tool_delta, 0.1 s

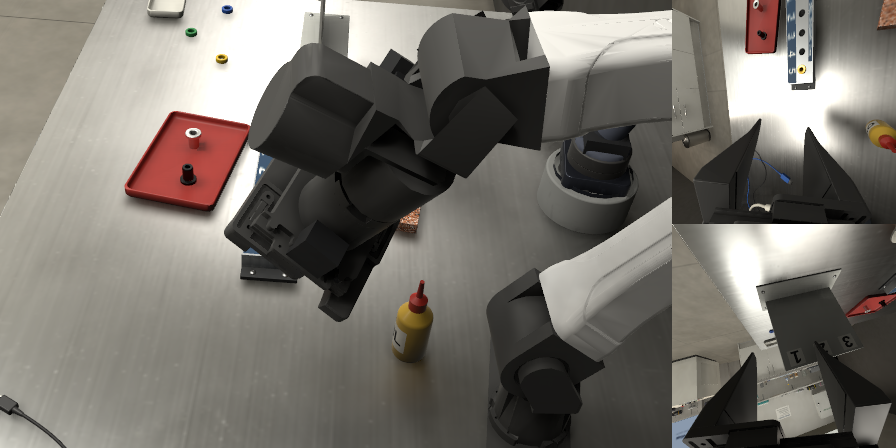R 67 485 1077, -67 71 -20, 13 -15 -98, 75. L 2 466 508, -46 83 33, 80 54 -25, 57. Camera 1455, 5 68 73, 100 -7 0

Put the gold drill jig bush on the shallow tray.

L518502504499496528497
